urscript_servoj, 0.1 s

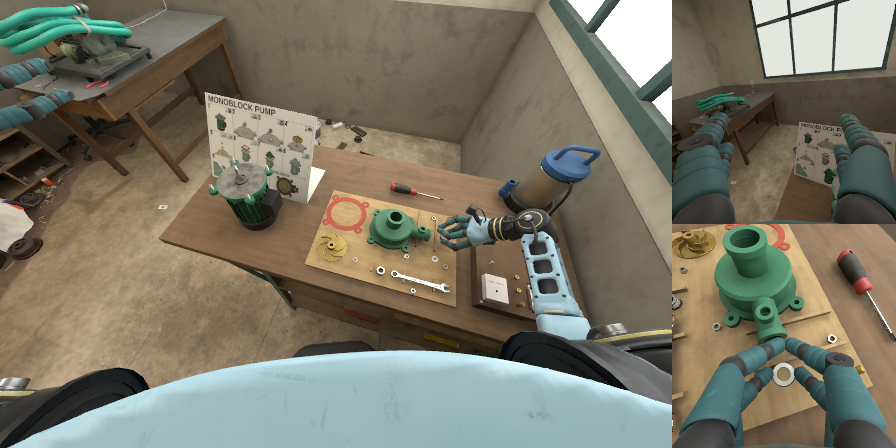R joints -6 31 19 88 -109 78 -164, 448 -374 66, 40 53 -75, 80 -60 0, 0, tips 19 -5 130, 19 8 130, -19 19 131, -19 -20 131. L joints -7 48 47 137 -128 60 -83, 477 425 528, 100 4 -7, 3 -99 -14, 112, tips 19 66 131, 19 -66 131, -19 -66 131, -19 66 131. Torso joints 768. Base. Camera 121 -5 674, 53 -4 -84, -8 -100 0
servoj([-0.1095, 0.5453, 0.3293, 1.5330, -1.8983, 1.3641, -2.8611]) # right
rq_move(255) # right
set_thumb([0.019, -0.005, 0.130]) # right
set_index([0.019, 0.008, 0.130]) # right
set_middle([-0.019, 0.019, 0.131]) # right
set_ring([-0.019, -0.020, 0.131]) # right
servoj([-0.1288, 0.8323, 0.8211, 2.3884, -2.2292, 1.0394, -1.4462]) # left
rq_move(0) # left
set_thumb([0.019, 0.066, 0.131]) # left
set_index([0.019, -0.066, 0.131]) # left
set_middle([-0.019, -0.066, 0.131]) # left
set_ring([-0.019, 0.066, 0.131]) # left
set_torso([0.768])
set_base([0.000, 0.000, 0.0000])

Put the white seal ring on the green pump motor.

servoj([-0.1183, 0.5594, 0.3437, 1.5791, -1.8903, 1.3875, -2.8223]) # right
set_thumb([0.019, -0.003, 0.130]) # right
set_index([0.019, 0.004, 0.129]) # right
set_middle([-0.019, 0.014, 0.129]) # right
set_ring([-0.019, -0.015, 0.129]) # right
